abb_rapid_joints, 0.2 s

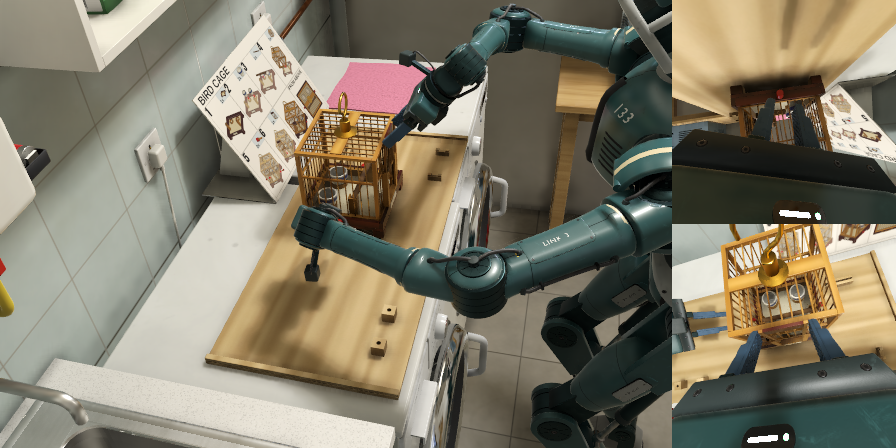R joints 91 18 -77 102 -128 96 77, 534 -15 1070, 67 0 -75, 1 -100 0, 65. L joints 78 36 -81 58 -55 62 86, 630 155 941, 18 -73 -66, 94 -7 33, 26. Torso joints 375. Base. Camera 220 1127 1852, 29 -70 -65, -95 -30 -9
T_ROB_R: MoveAbsJ [90.8,17.8,-77.0,102.4,-128.1,96.0,77.3], vmax, fine, tool0;
T_ROB_R: g_MoveTo 65.2;
T_ROB_L: MoveAbsJ [78.1,36.5,-81.1,58.2,-54.5,61.8,85.7], vmax, fine, tool0;
T_ROB_L: g_MoveTo 25.5;
Set_torso [374.6];
Set_base [0.0,0.0,0.0];

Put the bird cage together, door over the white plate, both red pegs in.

T_ROB_R: MoveAbsJ [88.5,18.3,-78.8,103.3,-130.5,94.4,78.5], vmax, fine, tool0;
T_ROB_R: g_MoveTo 60.3;
Set_base [-0.1,0.2,0.0];
